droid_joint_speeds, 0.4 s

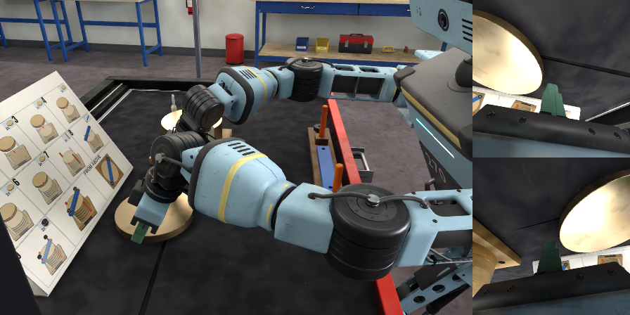R joints 123 6 -93 52 73 -74 53, 733 -74 40, 46 -6 -88, 9 100 -2, 0. L joints 119 14 -85 52 73 -72 35, 752 134 39, 46 -4 -89, 8 100 0, 0. Torso joints 390. Base. Camera 553 681 528, 2 -87 -50, -100 -1 -1

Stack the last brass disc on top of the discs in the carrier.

[-0.08, -0.06, -0.01, -0.04, -0.05, 0.04, 0.02, 1.00, -0.07, -0.04, -0.01, 0.00, -0.06, 0.06, 0.05, 1.00, 0.000, 0.000, 0.000, 0.000]
